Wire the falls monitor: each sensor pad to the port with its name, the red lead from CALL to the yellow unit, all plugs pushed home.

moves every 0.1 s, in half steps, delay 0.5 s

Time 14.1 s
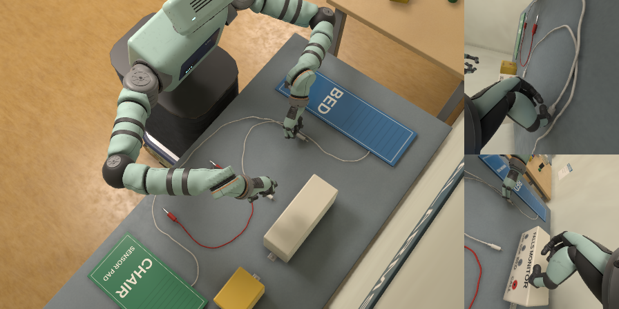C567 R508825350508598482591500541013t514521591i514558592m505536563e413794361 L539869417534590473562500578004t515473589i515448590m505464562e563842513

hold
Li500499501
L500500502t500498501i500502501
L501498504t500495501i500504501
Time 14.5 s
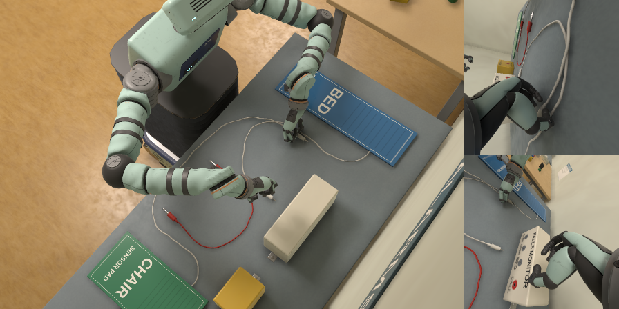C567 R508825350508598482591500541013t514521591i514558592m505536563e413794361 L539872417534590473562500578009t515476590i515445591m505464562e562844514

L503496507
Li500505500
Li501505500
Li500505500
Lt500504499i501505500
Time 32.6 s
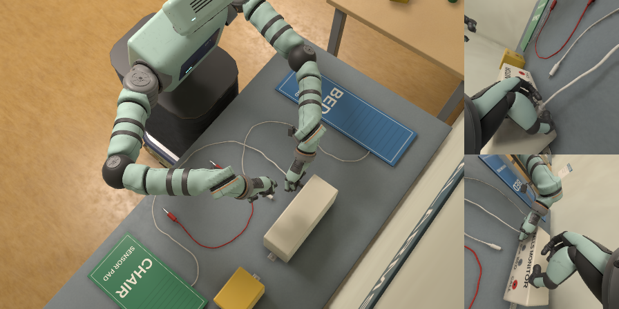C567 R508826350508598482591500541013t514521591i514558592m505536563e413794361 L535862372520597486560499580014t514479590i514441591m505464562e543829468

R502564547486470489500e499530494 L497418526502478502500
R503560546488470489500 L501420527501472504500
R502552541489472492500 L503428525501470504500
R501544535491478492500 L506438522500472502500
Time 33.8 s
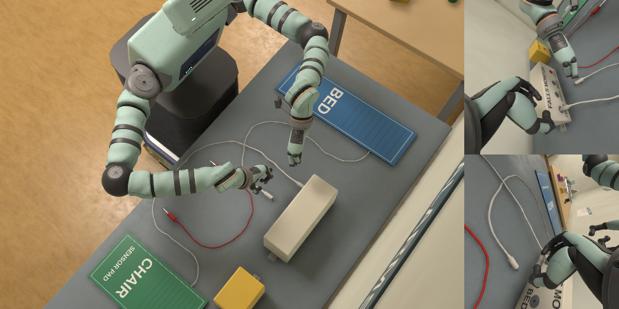C567 R510853368533590472565500576013t514521591i514558592m505536563e410805359 L535827382519598495526500596014t514479590i514441591m505464562e550809473

R499496504
hold
hold
R500508502
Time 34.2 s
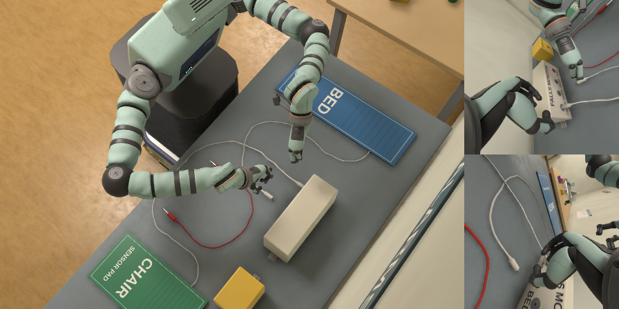C567 R510853368534590472564500577013t514521591i514558592m505536563e410805359 L535826383519598495524500597014t514479590i514441591m505464562e551807474

R500522502
R497538504
R497548504498500500500
R499550504
R499544504
R500536502 L499496504
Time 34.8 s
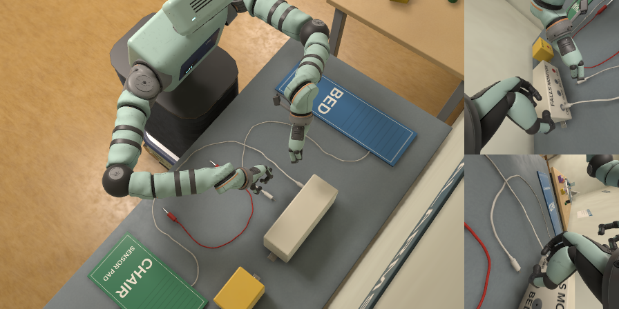C567 R510856368534590473564500577013t514521591i514558592m505536563e410807359 L535826383519598495524500597014t514479590i514441591m505464562e551807474

R500528502e513510499
R499518504e508506500
R499510504
hold
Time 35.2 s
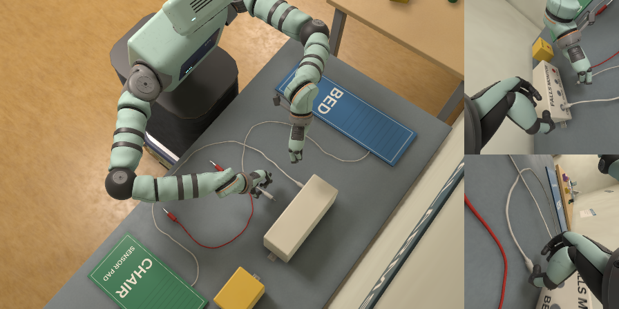C567 R510867368534590472564500577013t514521591i514558592m505536563e410811358 L535826383519598495524500597014t514479590i514441591m505464562e551807474

hold
R500498502
hold
Rt501503500i500497500
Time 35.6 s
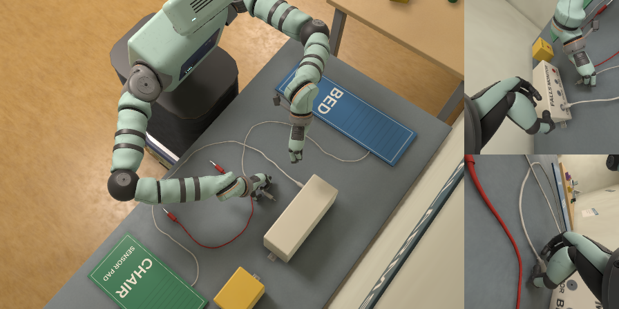C567 R510872368534590472564500577013t514521591i514558592m505536563e411813358 L535825383519598495524500597014t514479590i514441591m505464562e551807474

R500496502t501505500i500495500
R500494502
Ri500495500
Ri501495500
Rt500501500i501495500
Rt500502500i501495500
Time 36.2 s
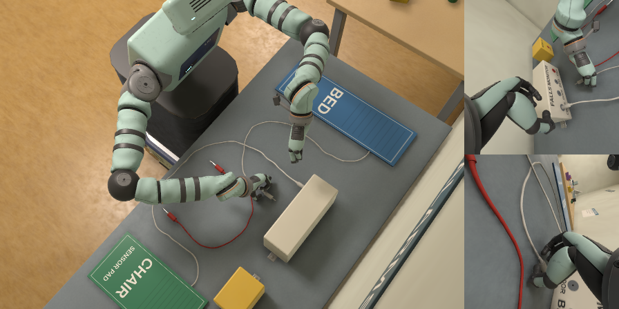C567 R510872368534590472564500577010t514523591i514556592m505536563e411813358 L535826383519598495524500597014t514479590i514441591m505464562e551807474

Rt500503500i501495500
Rt500503500i500495500
Rt500504500i500495500
Rt500500499i500499499
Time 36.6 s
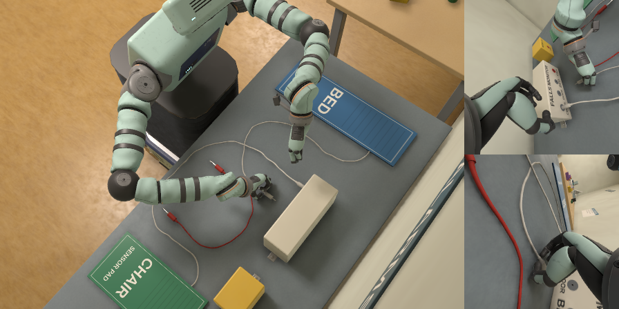C567 R510872368534590472564500577004t515526591i515550592m505536563e411813358 L535826383519598495524500597014t514479590i514441591m505464562e551807474

Rt500504497i501496497m500500499
R500494502t501510495i502491494m500500497
R500482502t501513493i502488492
R500468502500502502500t501511495i502490494m500500497
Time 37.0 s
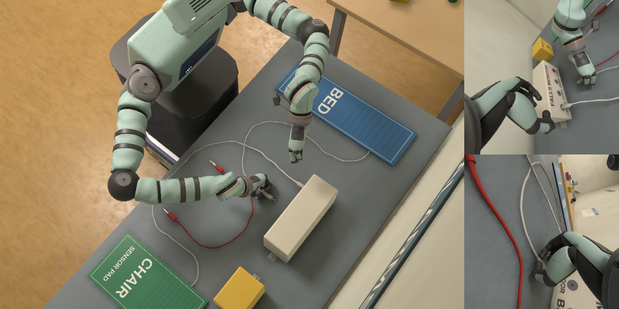C567 R510872368534590472564500577000t515529591i516545592m505536563e411813358 L535826383519598495524500597014t514479590i514441591m505464562e551807474

R498454491502502502500t501507496i501493496m500500497
R496448479503500505500t501505498i501495497
R497464465505498507500m500500497
R498486459507498507500
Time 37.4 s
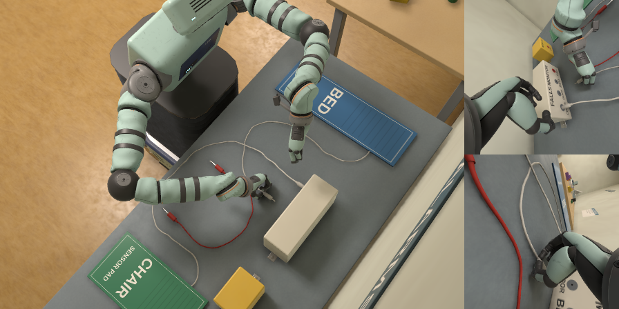C567 R510870368534590472564500577000t515529591i516544592m506536560e411812358 L535826383519598495524500597014t514479590i514441591m505464562e551807474

R502498470505500505500t501506497i500494496m500500497
R505500485
R503498495500500502500m500500498
Rt501505498i501494497m500501498
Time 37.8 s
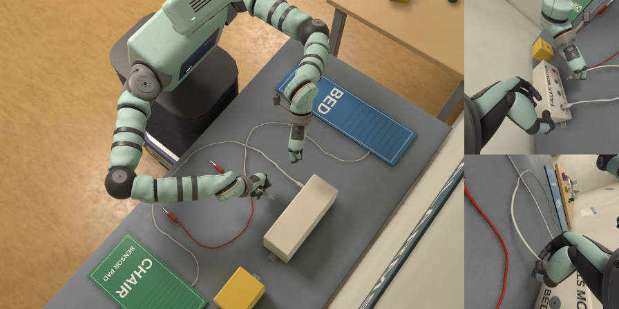C567 R509862363530592474564501577000t515530590i517544592m506536557e411809359 L535825383519598495524500597014t514479590i514441591m505464562e551807474

R500496502
Rm500501499
R502498502
hold
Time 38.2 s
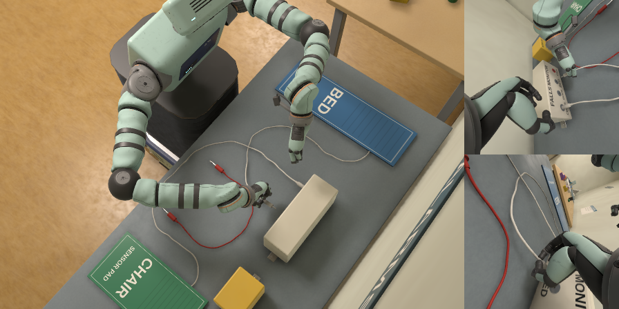C567 R510862358528593477564500577000t515530590i516544592m506536554e413811358 L535826383519598495524500597014t514479590i514441591m505464562e551807474

R500496502
hold
hold
hold
R507500497
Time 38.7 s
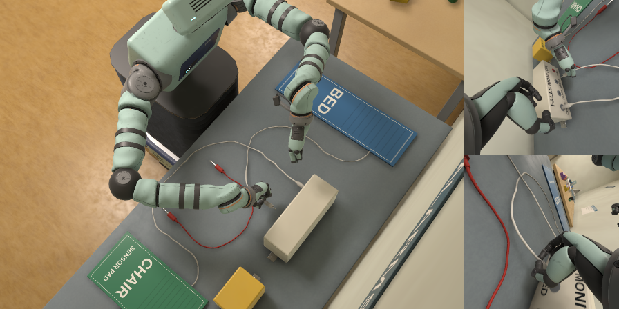C567 R510863358528593476564500577000t515530590i516544592m506538553e413811358 L535826383519598495524500597014t514479590i514441591m505464562e551807474

R514504491
R519504490
R519504490
R514500493
R507496495
R506496499
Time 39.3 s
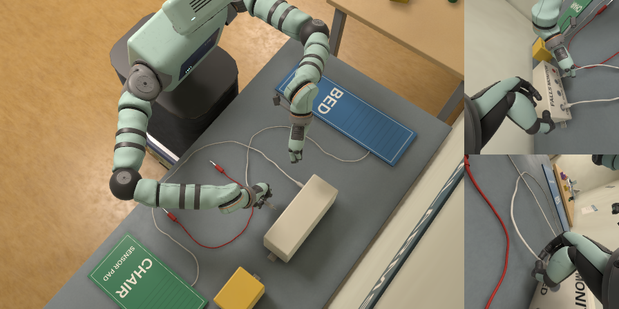C567 R511863357528593476564501577000t515530590i516544592m506538553e415812358 L535826383519598495524500597014t514479590i514441591m505464562e551807474

R506496499
R505496497
R505496497
R504494499503502505500
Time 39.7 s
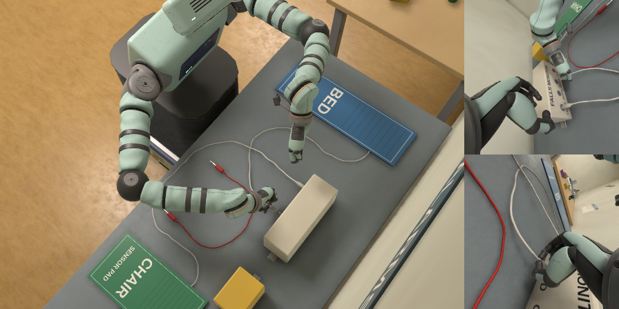C567 R514864354528593477564500577000t515530590i516544592m506538553e418813358 L535826383519598495524500597014t514479590i514441591m505464562e551807474

R504490499507502507500
R506490499508502510500
R506490499508502512500t501507497i502493496
R506490499508502510500t501508496i502492495
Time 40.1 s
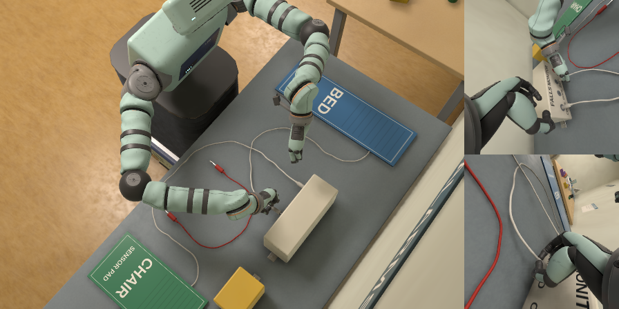C567 R516864353528593476564500577000t515530590i516544592m506538553e420814358 L535826383519598495524500597014t514479590i514441591m505464562e551807474

R506492499509502508500t501510495i501491494
R504494499t500511495i499490494
R502496500500500502500t500512494i502489492
hold
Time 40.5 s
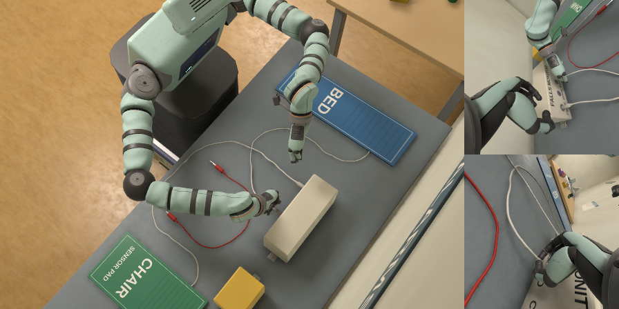C567 R516863353522596481565500576000t515530590i516544592m506538553e424813358 L535825383519598495524500597014t514479590i514441591m505464562e551807474

Rt501512494i502488492
R502496500t501514492i503487490
R505496497t501515491i503486489
R507498493
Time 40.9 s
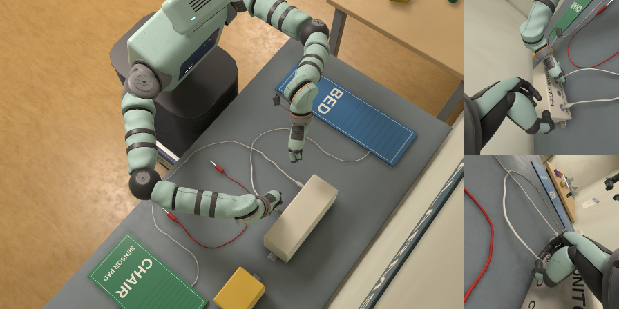C567 R517863352517597485566500575000t516530590i516544592m506538553e426813359 L535826383519598495524500597014t514479590i514441591m505464562e551807474

R510498492
R510498490t501515492e522498502
R513496488
R512496490
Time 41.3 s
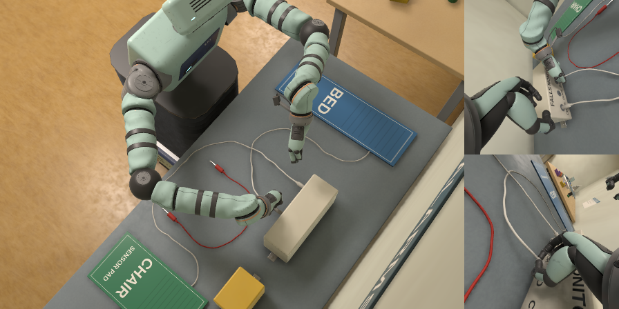C567 R517863352517597485565500576000t515531590i516544592m506538553e427813359 L535825383519598495524500597014t514479590i514441591m505464562e551807474

R510496492
hold
hold
hold
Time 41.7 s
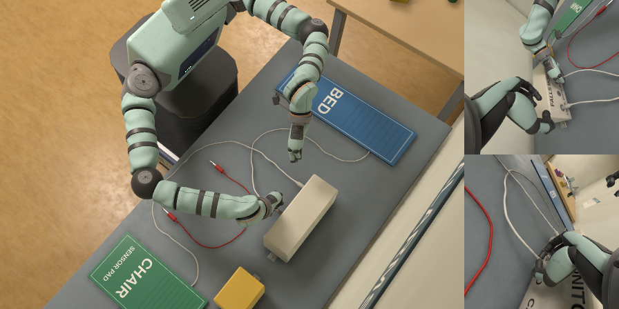C567 R518863351517597485565500576000t516531590i516544592m506538553e429813359 L535825383519598495524500597014t514479590i514441591m505464562e550807474

R505496495
R500496498
R498496502
R497496505
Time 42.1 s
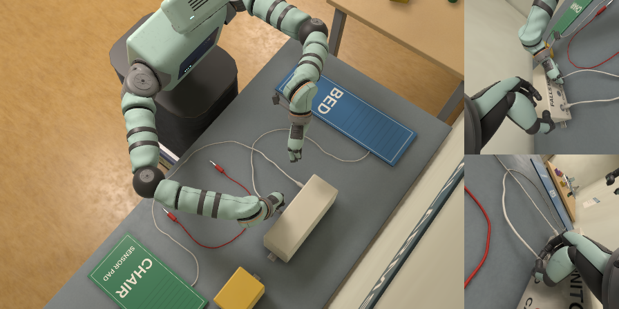C567 R519863351517597485565501576000t516531590i516544591m506538553e430813359 L535825383519598495524500597014t514479590i514441591m505464562e550807474

R497496505
hold
Rt501511495i502489493
Rt500507497i501493496
hold
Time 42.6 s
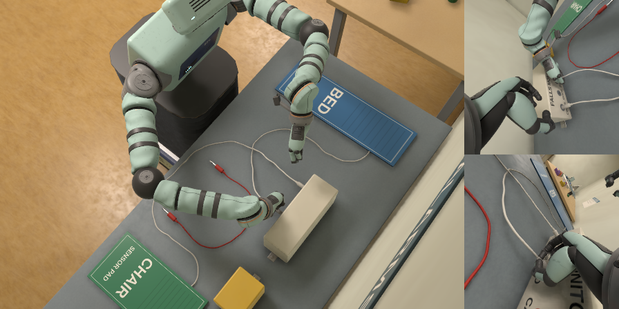C567 R519863351517597485565501576000t516531590i516544592m506538553e428812359 L535826383519598495524500597014t514479590i514441591m505464562e551807474

hold
R497498504
hold
Rt501508496i502491495
Rt502510496i502490494
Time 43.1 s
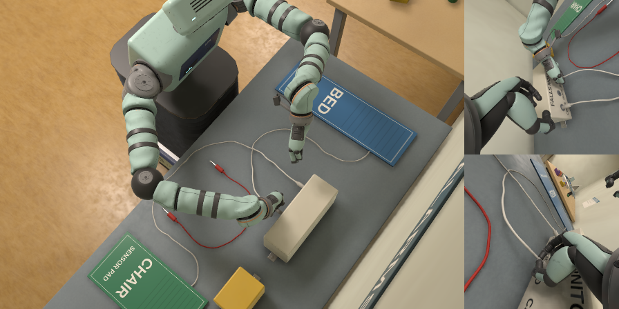C567 R518863352517597485566500575000t515531590i516544592m506538553e428812359 L535826383519598495524500597014t514479590i514441591m505464562e551807474

Rt502511494i503489492
Rt502512493i503487491
Rt502510494i503490493m500500501
Rt501502499i501499497m500500503
Rt500494501i499510499m500499507
Rt500490501i499514500m500499508
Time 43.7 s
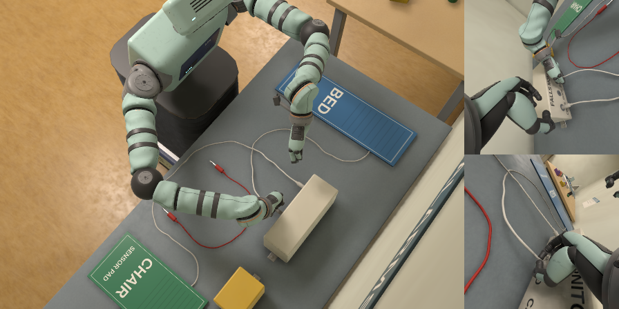C567 R518863352517597485566500575000t514531590i516544592m506538553e428812359 L535826383519598495524500597014t514479590i514441591m505464562e551807474

R497496504500500500500t500489501i498514500
Rt500493500i499507501m500500504
Rt500498499
Ri500499500
R499488506t500501500
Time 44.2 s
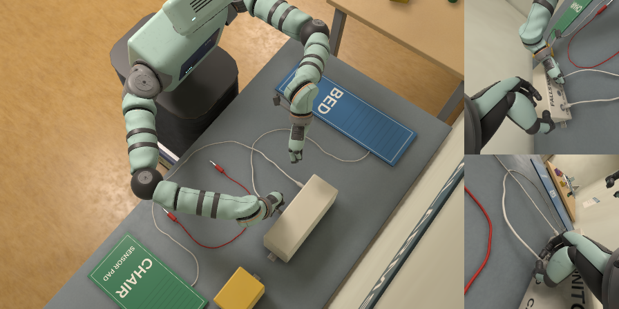C567 R518863352517597485566500576005t514526591i515552591m506537559e427812359 L535826383519598495524500597014t514479590i514441591m505464562e551807474

R494474507
R486458509500504500500
R477444514500512500500
R469448512498522500500
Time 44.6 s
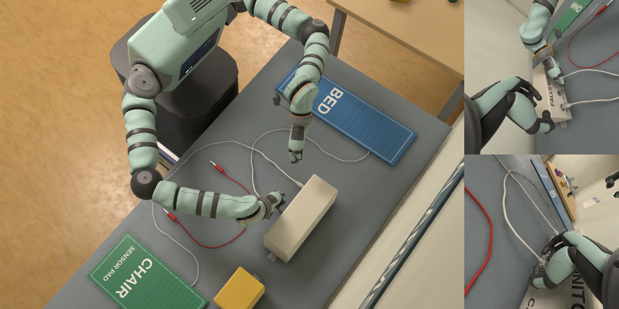C567 R518863352517597485566500575015t514520590i514559592m506536563e427812359 L535826383519598495524500597014t514479590i514441591m505464562e551807474

R466466507498530498500
R467482503498536498500
R467490501498538500500
R469496500500536500500
